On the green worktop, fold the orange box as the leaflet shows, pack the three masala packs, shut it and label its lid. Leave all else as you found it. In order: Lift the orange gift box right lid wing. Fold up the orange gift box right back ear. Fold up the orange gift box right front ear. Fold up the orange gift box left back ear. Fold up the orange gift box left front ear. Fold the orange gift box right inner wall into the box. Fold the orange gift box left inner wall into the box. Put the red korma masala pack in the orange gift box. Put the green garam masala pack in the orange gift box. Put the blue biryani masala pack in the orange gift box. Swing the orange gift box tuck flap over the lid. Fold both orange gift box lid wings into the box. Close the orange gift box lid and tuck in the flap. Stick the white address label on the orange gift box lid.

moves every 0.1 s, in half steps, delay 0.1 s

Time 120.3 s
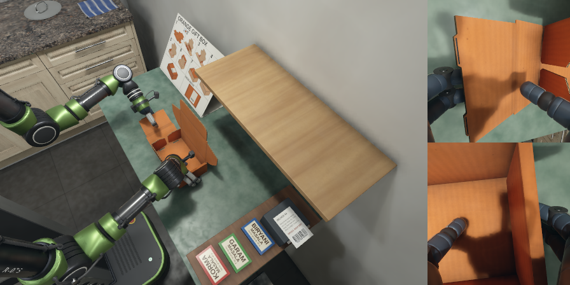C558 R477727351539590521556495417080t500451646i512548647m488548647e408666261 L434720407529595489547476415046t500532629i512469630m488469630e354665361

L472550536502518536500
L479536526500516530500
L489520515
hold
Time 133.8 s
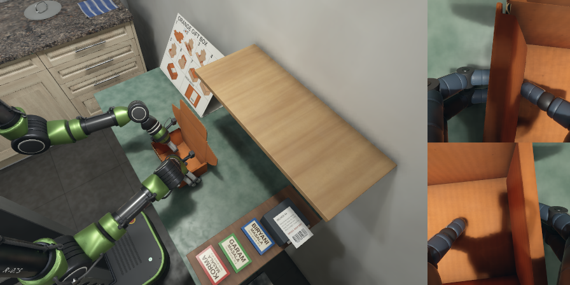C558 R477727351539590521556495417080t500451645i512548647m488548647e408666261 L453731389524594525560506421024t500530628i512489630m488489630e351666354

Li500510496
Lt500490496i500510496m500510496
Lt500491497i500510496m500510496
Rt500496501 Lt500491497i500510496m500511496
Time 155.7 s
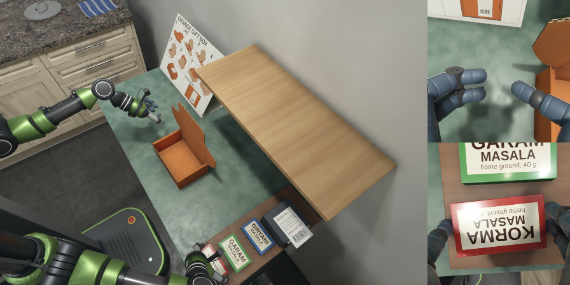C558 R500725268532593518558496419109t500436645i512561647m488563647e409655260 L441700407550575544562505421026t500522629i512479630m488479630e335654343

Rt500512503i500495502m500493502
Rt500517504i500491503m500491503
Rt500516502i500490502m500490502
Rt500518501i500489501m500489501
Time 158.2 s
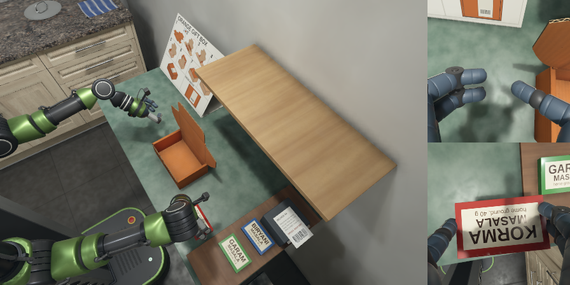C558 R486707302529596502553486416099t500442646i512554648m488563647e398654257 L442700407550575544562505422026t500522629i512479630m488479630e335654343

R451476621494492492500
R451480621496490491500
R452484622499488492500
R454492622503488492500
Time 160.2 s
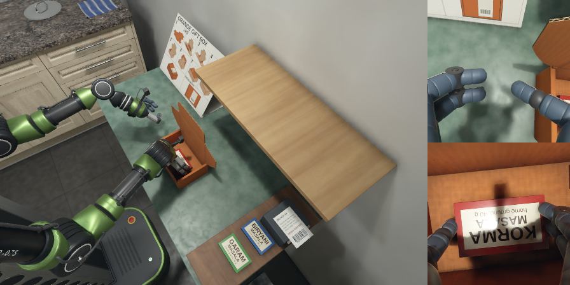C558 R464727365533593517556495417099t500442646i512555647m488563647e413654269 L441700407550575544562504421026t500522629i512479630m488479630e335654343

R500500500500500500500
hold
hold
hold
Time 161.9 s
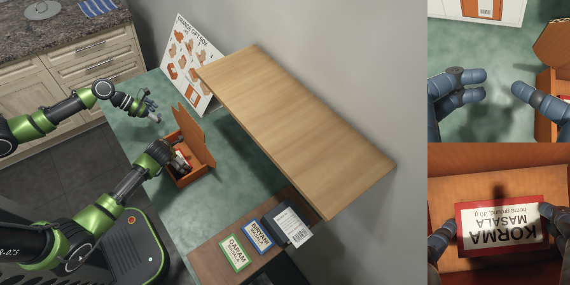C558 R464726366535592516556494417100t500442646i512554648m488564647e412654269 L441700407550575544562504421026t500522629i512479630m488479630e335654343

Rt500497500i500505500m500503500
Rt500492500i500511500m500506500
Rt500489500i500513500m500507501
Ri500510499m500504500
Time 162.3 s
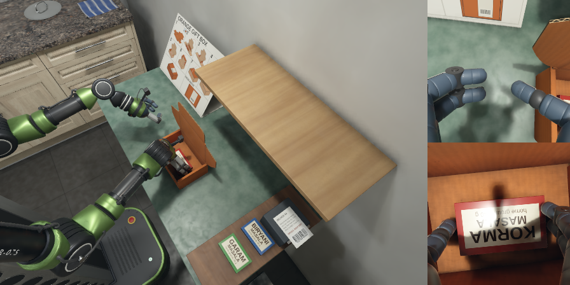C558 R464726366534592516556494417110t500437646i512560648m488568646e413654269 L441700407550575544562504421026t500522629i512479630m488479630e335654343

Ri500505499m500499500
Rm500498500
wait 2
R499490498501500502500
R498472496504498505500
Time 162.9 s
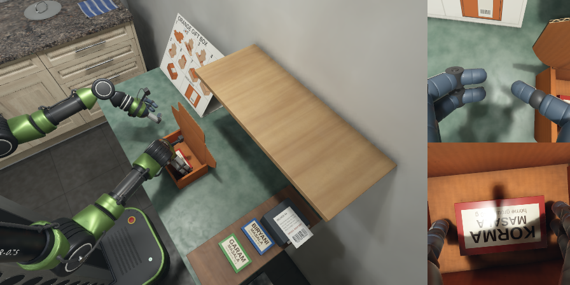C558 R464726366534592516556494417125t500428646i512570647m488571647e413654269 L441700407550575544562504421026t500522629i512479630m488479630e335654343

R498444494
R498412494
R505398485497498499500
R520412465490494498500
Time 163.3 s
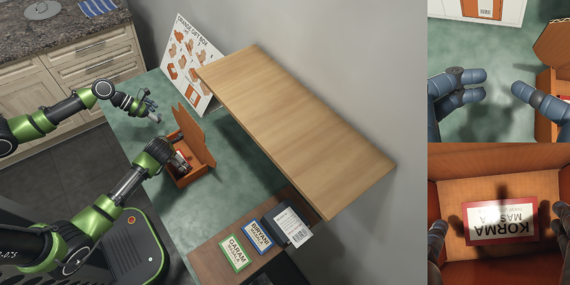C558 R464718365532593518557497418125t500428646i512570647m488571647e412654267 L441700407550575544562504421026t500522629i512479630m488479630e335654343

R538436436483492496500
R555458414480492498500
R563472397481498501500
R569482391484502504500
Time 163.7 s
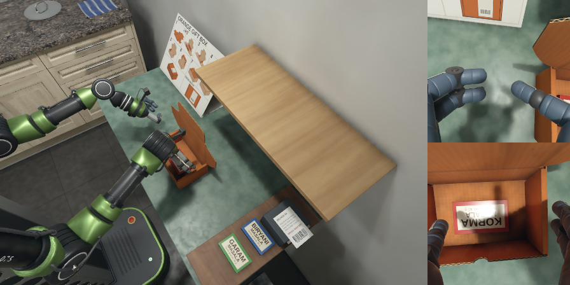C558 R469705356533593513560489421125t500428646i512570647m488571647e411654265 L441700407550575543562504421026t500522629i512479630m488479630e335654343

R569490386488506507500
R571498385491508510500
R571506385496508510500
R572512387498508512500
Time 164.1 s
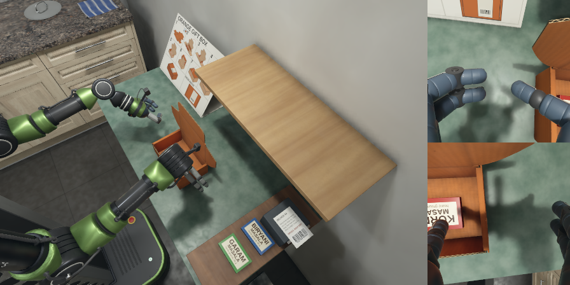C558 R482703337529595505559486420125t500428646i512570647m488571647e411655263 L441700407550575543562504421026t500522629i512479630m488479630e335654343

R570518388500506511500
R571524390499504509500
R569528391499502507500
R568532389
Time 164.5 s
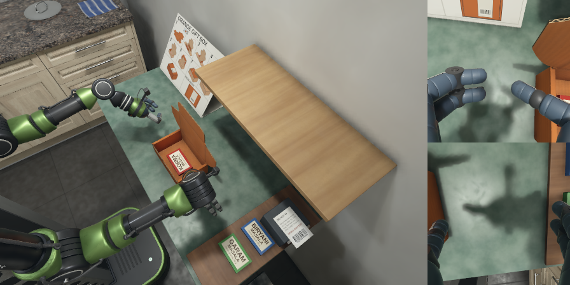C558 R495705317523597504557490418125t500428646i512570647m488571647e414654263 L441700407550575543562504421026t500522629i512479630m488479630e335654343

R566534390
R564536390
R563536393498502501500
R560538396
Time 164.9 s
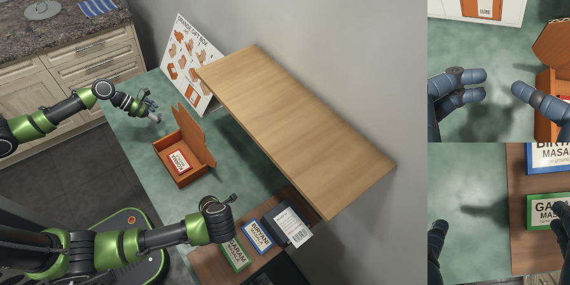C558 R507712298521598504557492418125t500428646i512570647m488571647e420654263 L442700407550575543562504421026t500522629i512479630m488479630e335654343

R556536407503504501500
R545534420509504505500
R532528441511502506500
R516516465
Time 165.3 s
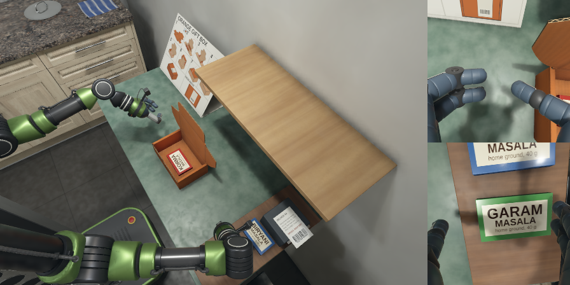C558 R517718281519598506555494417125t500428646i512570647m488571647e430652261 L442700407550575544562504421026t500522629i512479630m488479630e335654343

hold
hold
R496498502
hold
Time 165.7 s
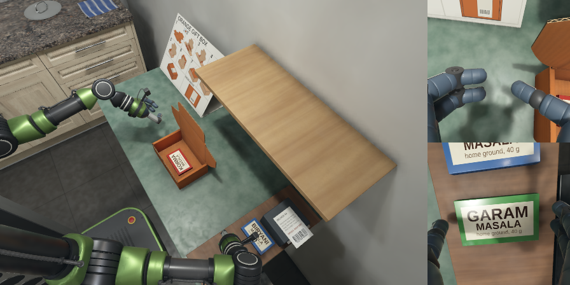C558 R520721277517598510555498417125t500428646i512570647m488571647e434651259 L442700407550575544562505421026t500522629i512479630m488479630e335654343

hold
hold
R498500501
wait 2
R498498501
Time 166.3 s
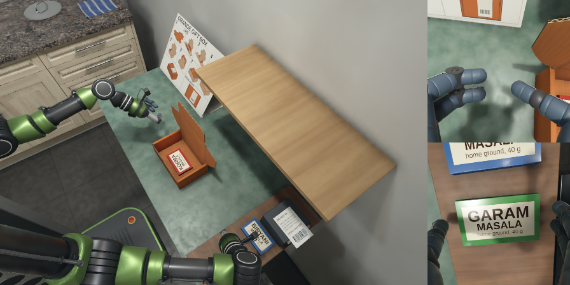C558 R520721277517598509555498417125t500428646i512570647m488571647e434651260 L442700407550575544562505421026t500522629i512479630m488479630e335654343

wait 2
R499516498500502500500t500506500i500493500m500492500
R499530498t500511500i500488500m500488500
R499528498t500510500i500489500m500488500
R499514498t500508499i500496499m500496499
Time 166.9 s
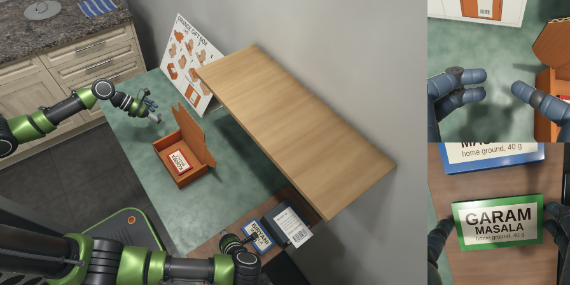C558 R520724277517598509555498416109t500436646i512562647m488562647e435651259 L442700407550575544562505421026t500522629i512479630m488479630e335654343

Rt500501500i500499500m500499500
Rt500507502i500494502m500494502
Rt500514503i500488502m500488502
R497498499t500516503i500487502m500487502
R497492499t500517502i500487501m500486501
R497480499i500487501
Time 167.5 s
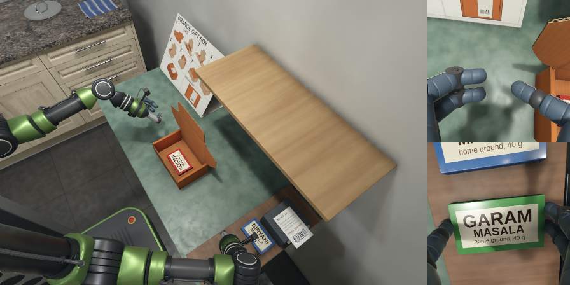C558 R520725277518598509555498416105t500438646i512560647m488560647e435650259 L441700407550575544562505421026t500522629i512479630m488479630e335654343

R498454501
R498436501
R496446502
R496470500
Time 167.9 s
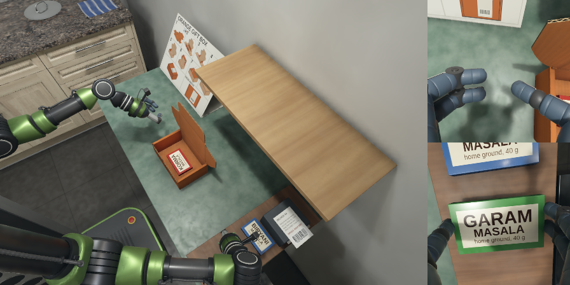C558 R520719277518598509554498416104t500439646i512559647m488559647e434651259 L442700407550575544562505421026t500522629i512479630m488479630e335654343

hold
hold
hold
R477486538496502500500
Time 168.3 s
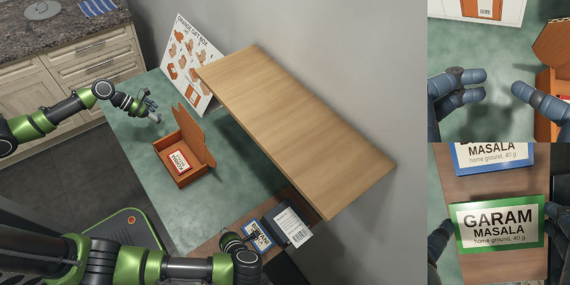C558 R520715277518598509555498416104t500439646i512559647m488559647e433651259 L442700407550575544562505421026t500522629i512479630m488479630e335654343

R452474577491506499500
R432466607488504497500
R425464616489502494500
R423464617488500492500
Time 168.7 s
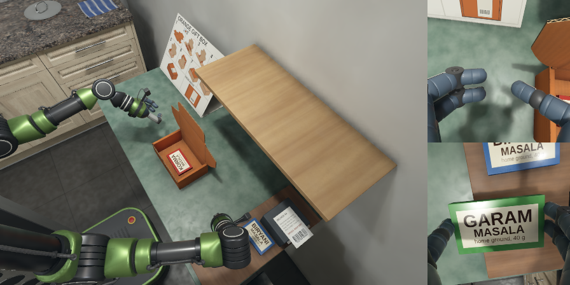C558 R512711290519598503553493415104t500439646i512559647m488559647e426653262 L442700407550575544562505422026t500522629i512479630m488479630e335654343

R425466616489500489500
R426468614491500489500
R426470614491500489500
R424472614493498488500
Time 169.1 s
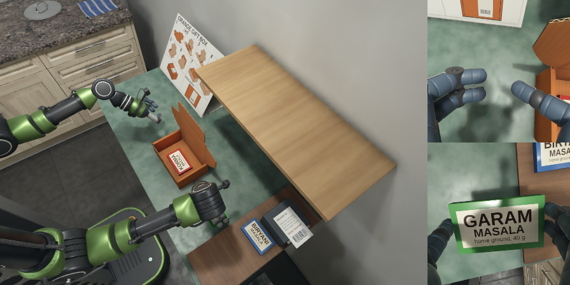C558 R499706310525597496552483416104t500439646i512559647m488559647e416654263 L441700407550575544562505422026t500522629i512479630m488479630e335654343

R423478615493498488500
R423486615495496489500
R423494617496494491500
R425502616499490492500
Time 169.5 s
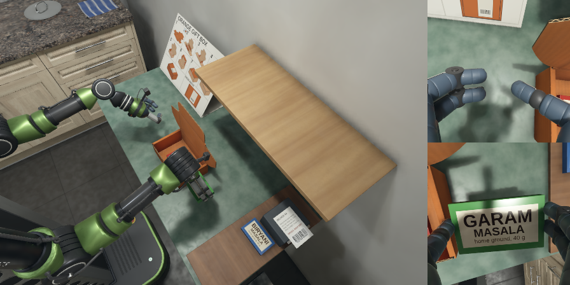C558 R486702331532594491551475418104t500439646i512559647m488559647e412654264 L441700407550575544562505422026t500522629i512479630m488479630e335654343

R425512616501488493500
R426524614507486497500
R430536608512486502500
R441552592516488508500
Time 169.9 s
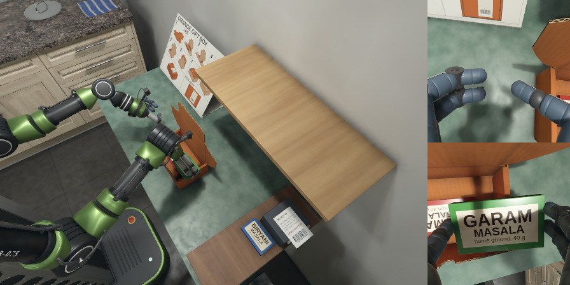C558 R473705352536593494556473422104t500439646i512559647m488559647e414654269 L441700407550575544562505422026t500522629i512479630m488479630e335654343

R453564574519492514500
R470568547519498520500
R485566526518504523500
R498558505514508522500
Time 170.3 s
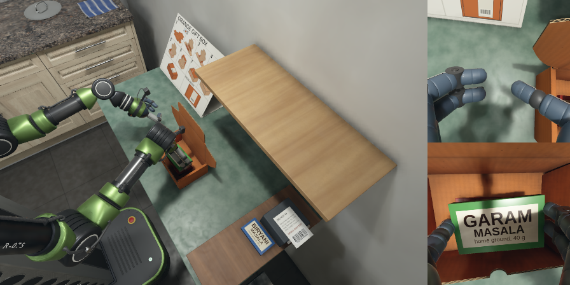C558 R465716365528596504561486422104t500439646i512559647m488559647e415653273 L441700407550575544562504421026t500522629i512479630m488479630e335654343

R503548497513508521500
R504528494508506514500
hold
R501502497
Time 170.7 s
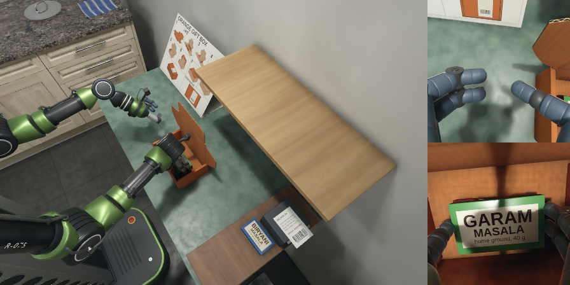C558 R465724365517598509558498418104t500439646i512559647m488559647e417653274 L442700407550575544562504421026t500522629i512479630m488479630e335654343

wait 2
Rt500512501i500490501m500490501
Rt500504501i500497501m500497501
Rt500499500i500501500m500501500
Rt500498500i500502500m500502500
Rt500497500i500503500m500503500
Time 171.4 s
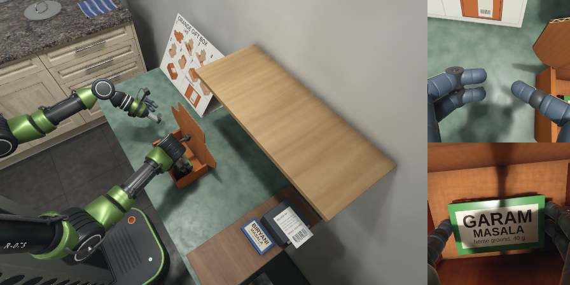C558 R465724365517598510558498418107t500436646i512561647m488561647e417653274 L441700407550575544562504421026t500522629i512479630m488479630e335654343

Rt500497500i500504500m500504500
Rt500492500i500509500m500509500
Rt500494500
hold
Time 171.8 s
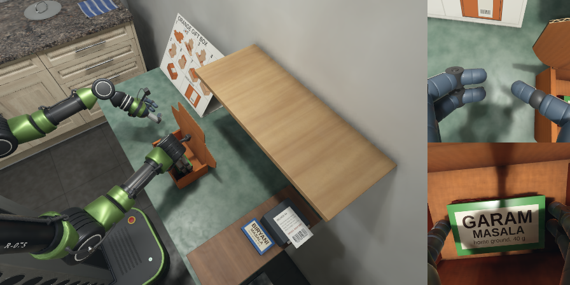C558 R465724365517598509558498418121t500430646i512568647m488568647e417653274 L441700407550575544562504421026t500522629i512479630m488479630e335654343

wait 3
R499496498
R499476498
R497448499
R497416499
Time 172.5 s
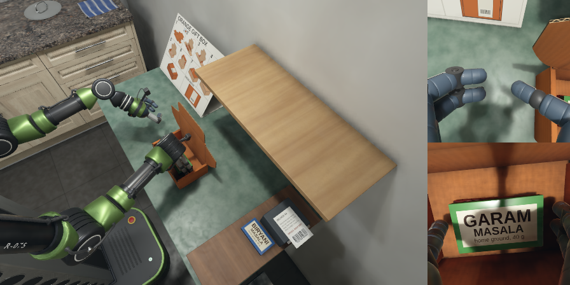C558 R465723365517598510558498418126t500428645i512571647m488571646e417653274 L441700407550575544562504421026t500522629i512479630m488479630e335654343

R501398493501500497500
R518416471502496490500
R538448445504494483500
R560474421506494478500
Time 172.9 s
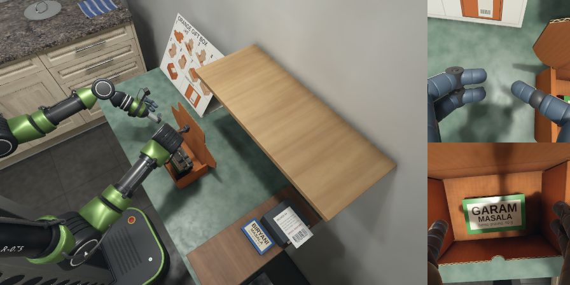C558 R466708364519598511558497419126t500428645i512571647m488571646e416654272 L441700407550575543562504421026t500522629i512479630m488479630e335654343

R573484406507498480500
R582490400506506484500
R586496401505512491500
R587504403506516498500
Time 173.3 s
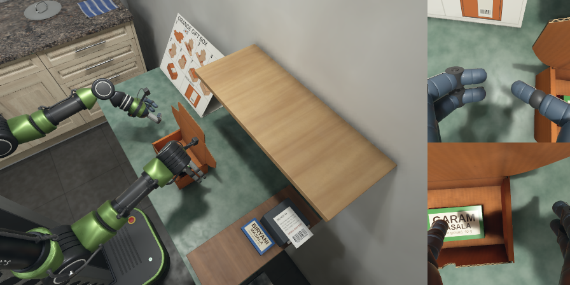C558 R480704347531594515558494419126t500428645i512571647m488571646e411654264 L441700407550575543562504421026t500522629i512479630m488479630e335654343

R590508405503516503500
R590514405502514504500
R591516407498512505500
R594518408497508508500
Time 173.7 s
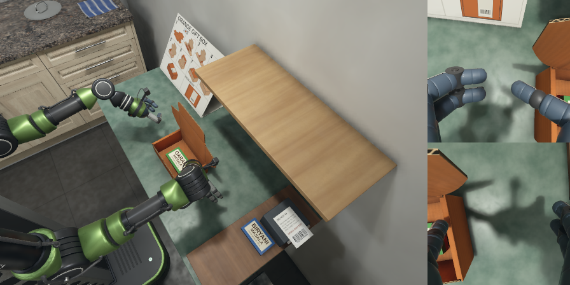C558 R496706330531594515551497414126t500428645i512571647m488571646e412654263 L441700407550575543562504421026t500522629i512479630m488479630e335654343

R593522411495506509500
R595524412492504508500
R593526413492504508500
R594526415490500507500
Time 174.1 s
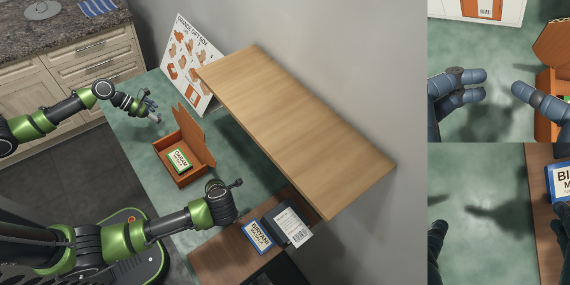C558 R513710314526596511548497412126t500428645i512571647m488571646e423653266 L442700407550575544562504421026t500522629i512479630m488479630e335654343

R592528415490494507500
R590530419491488504500
R586530425493484505500
R576532438498484505500
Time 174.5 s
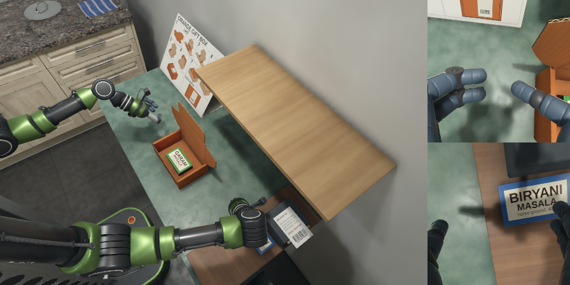C558 R530716300522597508552495415126t500428645i512571647m488571646e440649266 L442700407550575544562504421026t500522629i512479630m488479630e335654343

R561530455501488508500
R537520474
R514506487502498504500
hold
